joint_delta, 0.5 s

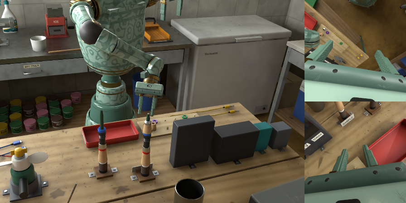R joints 99 38 -122 94 82 -102 -21, 561 -351 125, 36 -61 -71, -86 -51 0, 40. L joints 131 7 -94 82 164 -118 115, 412 -18 430, 0 0 -100, 0 100 0, 110. Torso joints 357. Base. Camera 1258 -1224 827, -53 69 -50, 77 63 5

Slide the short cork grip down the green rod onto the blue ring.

R421412496461446519540500 B500500500
